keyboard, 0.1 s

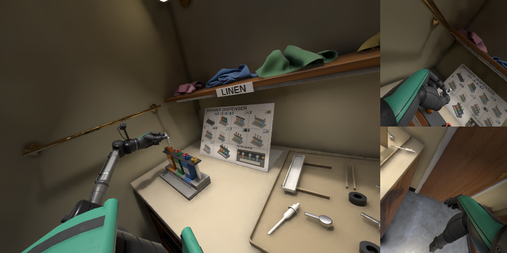R 372 346 -166, 0 100 0, 91 0 41, 96, tips 15 -12 123, 21 106 124, 4 106 125, -13 107 122, -28 104 102. L -196 216 706, 97 25 3, 2 1 -100, 3, tips 15 -34 124, 16 -59 126, 7 -45 66, -10 -41 59, -21 -40 53. Base. Head 67 9. Camera 440, -8 27 96, 96 27 0

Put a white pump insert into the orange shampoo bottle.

L> f5 x2
